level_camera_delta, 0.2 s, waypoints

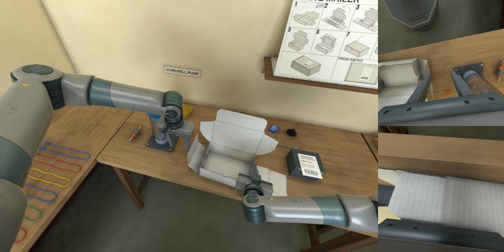R 298 691 422, 33 41 85, -93 0 36, 2. L -42 589 468, 5 99 16, -95 0 32, 63. Base. Camera 729, 0 71 71, 100 0 0

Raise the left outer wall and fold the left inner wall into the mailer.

R499505500499500500498 L543500502489503503501 B500500500
